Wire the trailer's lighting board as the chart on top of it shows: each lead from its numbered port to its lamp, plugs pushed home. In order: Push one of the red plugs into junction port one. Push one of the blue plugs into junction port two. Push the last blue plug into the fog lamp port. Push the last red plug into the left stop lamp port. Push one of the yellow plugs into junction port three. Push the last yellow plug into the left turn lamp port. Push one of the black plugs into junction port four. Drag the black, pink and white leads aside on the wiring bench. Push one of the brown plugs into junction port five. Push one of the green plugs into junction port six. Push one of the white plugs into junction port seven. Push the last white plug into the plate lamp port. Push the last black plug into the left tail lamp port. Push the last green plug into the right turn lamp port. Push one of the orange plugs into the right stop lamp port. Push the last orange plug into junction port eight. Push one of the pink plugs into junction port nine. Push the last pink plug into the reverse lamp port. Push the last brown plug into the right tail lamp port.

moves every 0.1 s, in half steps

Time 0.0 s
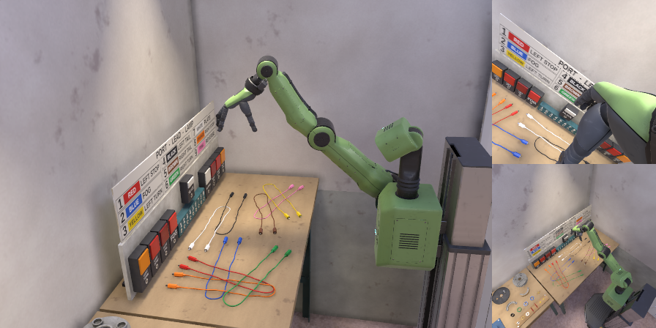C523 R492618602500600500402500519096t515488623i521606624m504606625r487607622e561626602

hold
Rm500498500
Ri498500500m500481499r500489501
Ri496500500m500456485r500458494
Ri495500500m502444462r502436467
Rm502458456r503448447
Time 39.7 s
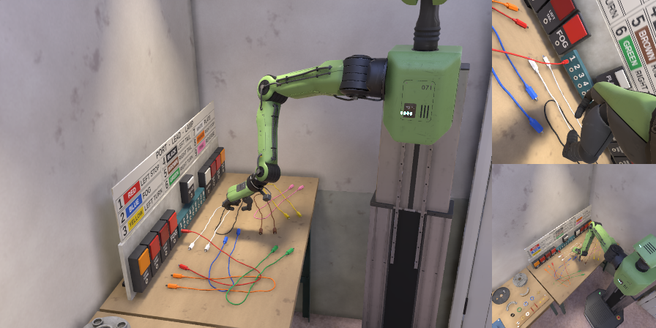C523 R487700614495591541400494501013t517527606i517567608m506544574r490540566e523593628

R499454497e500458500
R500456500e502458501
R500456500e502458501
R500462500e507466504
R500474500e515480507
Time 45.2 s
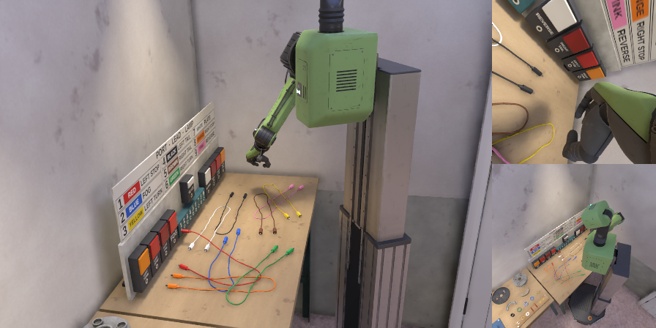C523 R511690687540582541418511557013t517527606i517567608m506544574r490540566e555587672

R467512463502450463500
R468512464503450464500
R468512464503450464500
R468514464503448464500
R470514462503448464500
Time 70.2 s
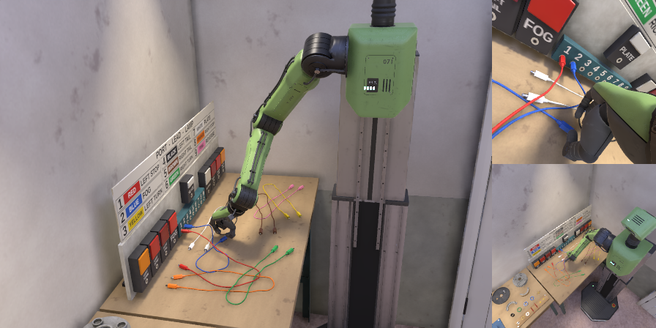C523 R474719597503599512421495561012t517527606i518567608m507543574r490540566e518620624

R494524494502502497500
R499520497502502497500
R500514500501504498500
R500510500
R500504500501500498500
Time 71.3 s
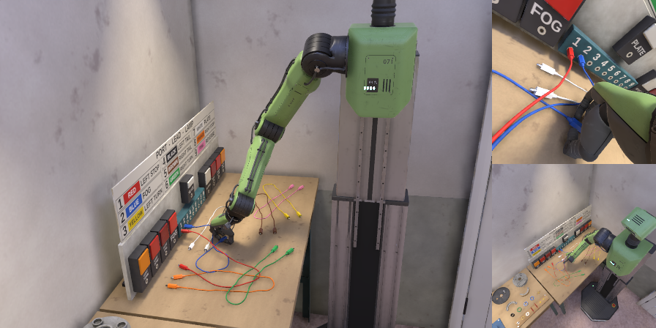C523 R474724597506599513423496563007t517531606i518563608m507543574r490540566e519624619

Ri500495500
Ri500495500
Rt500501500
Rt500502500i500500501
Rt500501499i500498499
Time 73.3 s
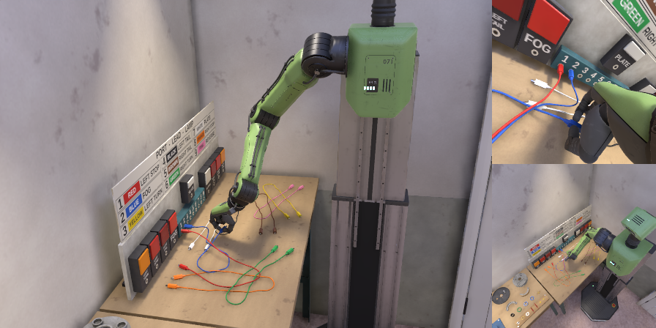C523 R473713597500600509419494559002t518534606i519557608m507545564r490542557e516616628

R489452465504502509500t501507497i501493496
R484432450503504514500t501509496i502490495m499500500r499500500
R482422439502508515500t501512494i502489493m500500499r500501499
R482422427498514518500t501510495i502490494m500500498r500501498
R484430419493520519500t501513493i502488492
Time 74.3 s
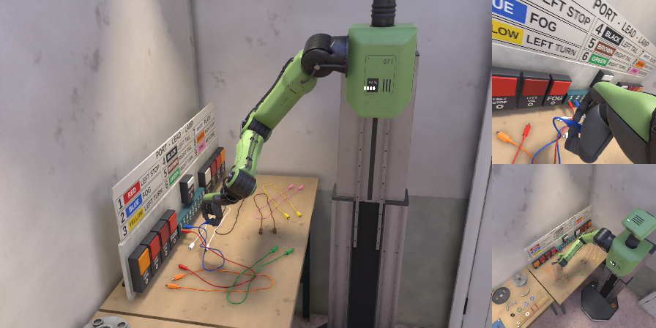C523 R467683560477597501444486582001t518534606i519557608m507545563r490543556e508622609

hold
Rt501512494i502489493
Rt501509495i497491495
Rt502510494i496492495
hold
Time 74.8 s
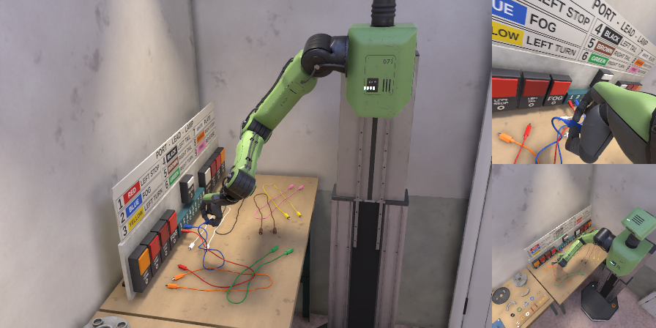C523 R466683560477597501444486582001t517534606i519557608m507546562r490543555e508622608

hold
hold
R500502500
R500514500e500514500
R501526498e500526500
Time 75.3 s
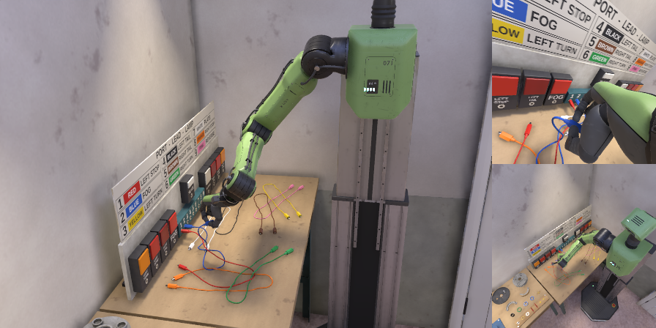C523 R466685560477597501444486582001t518534606i519557608m507546562r490543555e508623608

R501526498e500528500
R501514498e500516500
R500504500
hold
hold
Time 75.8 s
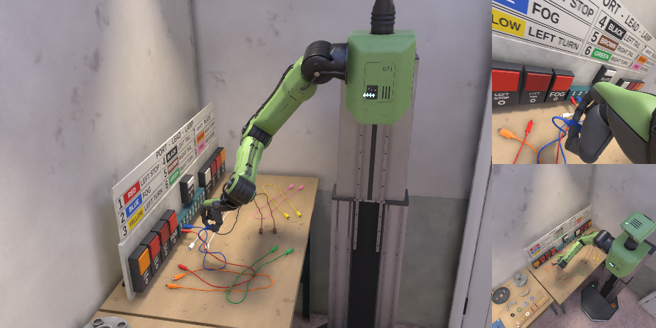C523 R466688560477597501444486582001t518534606i519557608m507546562r490543555e508627608

hold
R510518480495516497500
R519540458492532495500
R528558440492544490500
R536574431494550487500t502512494i501489493
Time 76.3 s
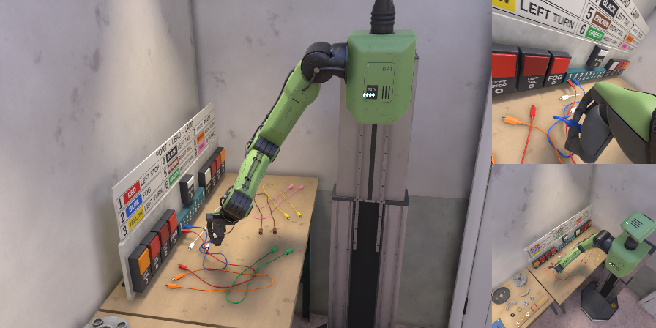C523 R471698550483599501467493594001t518534606i519557608m507546562r490543555e513635596

R538588436497544486500t503514493i502487492
R534594450499534487500t503516491i503486491
R523584472499524490500t503518489i504484489
R512568489499514494500t503520487i504482487
R505550496498508496500t503521487
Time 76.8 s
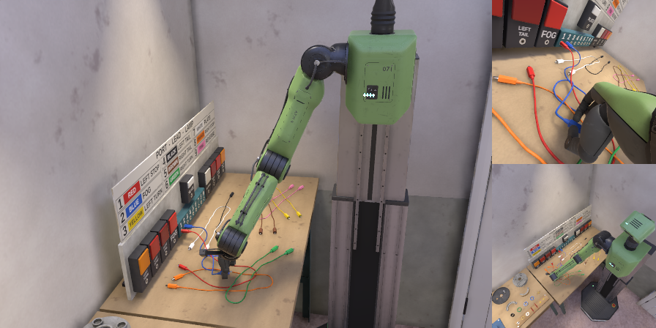C523 R478720541493600503491496600001t518535606i519557607m507546562r490543555e520639569

R501532498499504497500i504481487
R500516500
Rt503519488i504483488
R500500500500500500500t502516490i503486490
Rt502518489i503484489
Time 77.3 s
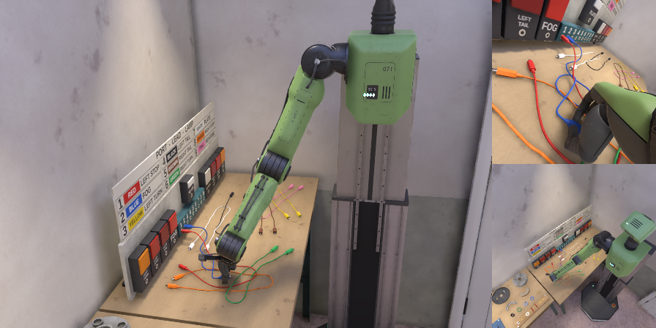C523 R478723541494600503492496600001t518535607i519557607m507546562r490543555e520639565

Rt502514492i503487492
Rt501509495i501492495m500500499
R502504501t500503499i500497499m500500499
R502506501500502500500t500499500i500501500m500500501
Rt500498500i500502500m500500501
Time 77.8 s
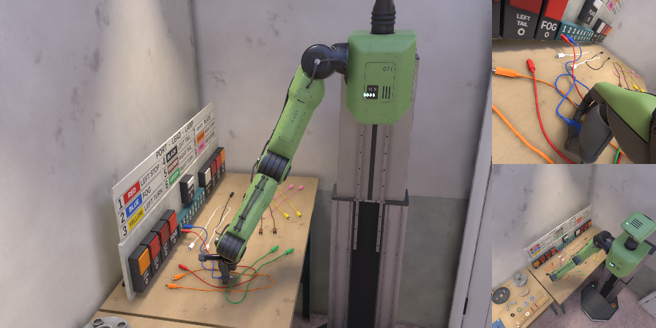C523 R478723541494600503493496600002t518534606i518557607m507545562r490543555e520639565

Rt500496500i499503500
Rt500495502i499504500
R500500500t499492500i499509500m500499505r500498504
R498490499500498500500t499495500i499507500m500498507r500497506
R500478500501496503500t499498499m500498507r500498508
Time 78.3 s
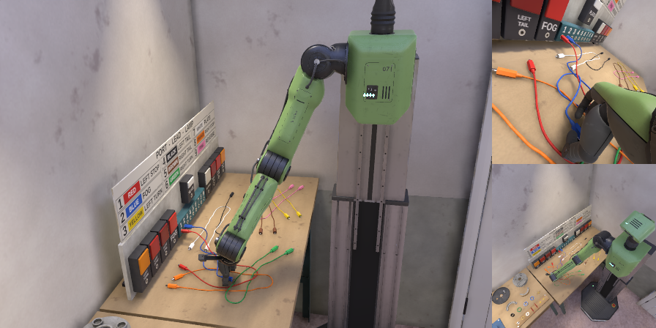C523 R478722541494600503492496600014t517526606i517566608m507544568r490541560e520639565

R509466501501496503500t500501500i500501500m500499507
R518462502501496503500r500500504
R522464502501496503500r500500503
R524472503
R516486501m500500501
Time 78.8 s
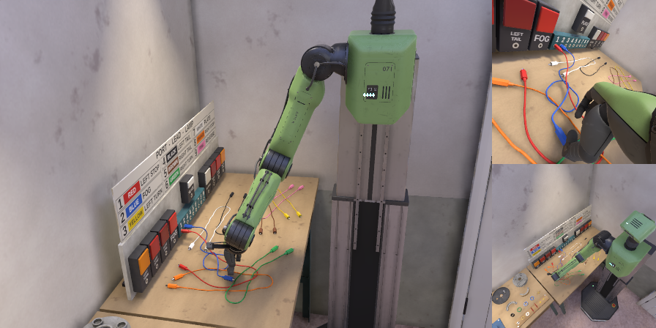C523 R483714542492600503489496599013t518527606i517567608m507543573r490540566e522641574

R506496499
hold
hold
hold
R494498517490492508500
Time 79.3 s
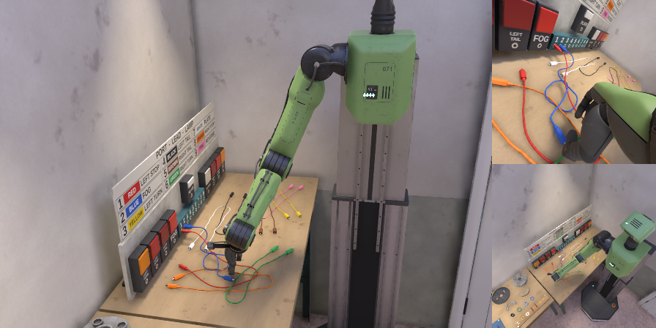C523 R483713542491600502489497599013t518527606i517567608m507543574r490541566e522641575

R484494537480482516500
R476490561472470522500
R472486575466460524500
R477486578469450519500
R480488573475442510500
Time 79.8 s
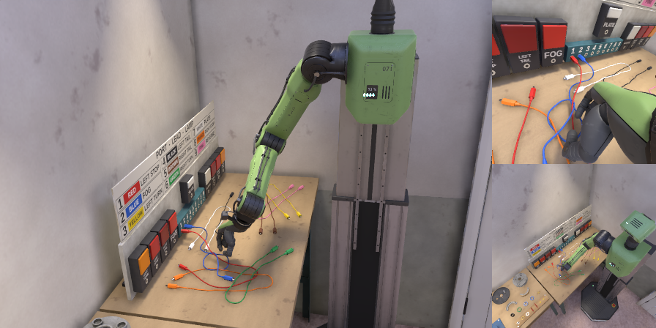C523 R476710558479593470453517587013t518527606i517567608m507543574r490541566e519634610

R483492565483438504500
R485494557491436499500
R488494549495438497500
R491494544496442495500
R492496535499452494500
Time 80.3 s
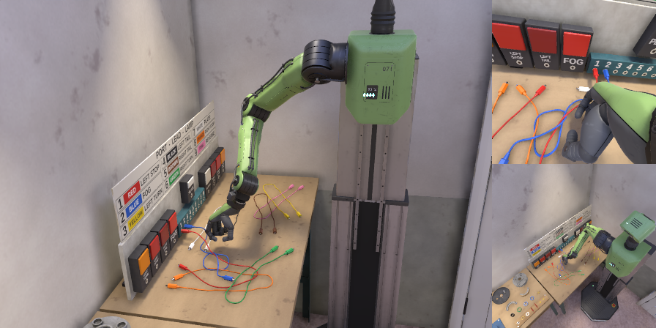C523 R473708572503591458414524546013t518527606i517567608m507543574r490541566e508611632

R496498526500464496500
R498498515499480497500
hold
hold
hold
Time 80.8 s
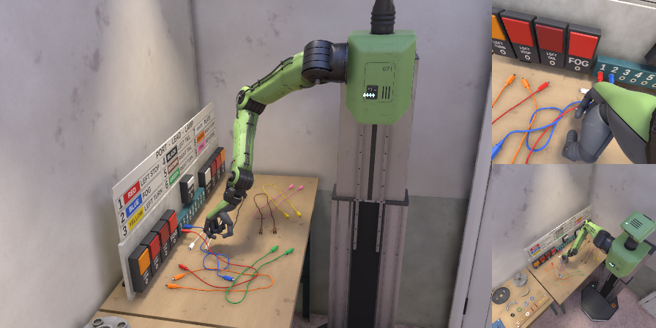C523 R473708575510591459410526535013t518527606i517567608m507543574r490541566e504604634

B504500505
B515500518
R500500496 B529501536
B540502552
R500502486 B547503560
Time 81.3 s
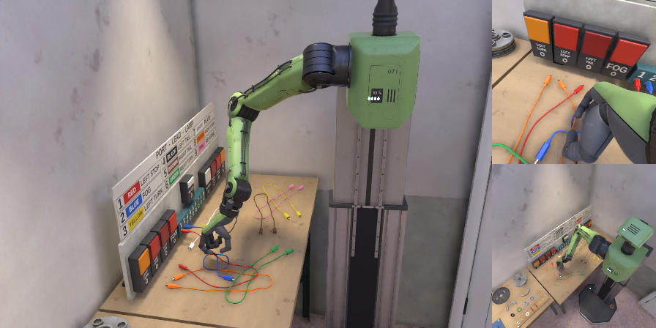C523 R472708546515590460406526524013t518527606i517567608m507543574r490541566e497604613

R501500491502498501500 B547503559
R504498500 B541502550
B530501536
R503498511 B515500518
R498498511
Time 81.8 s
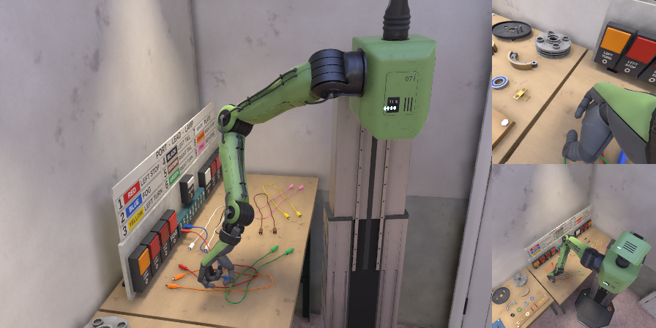C523 R477708511520591463404525510013t518527606i517567608m507543574r490541566e491604577

hold
hold
R499500497500502500500
hold
hold
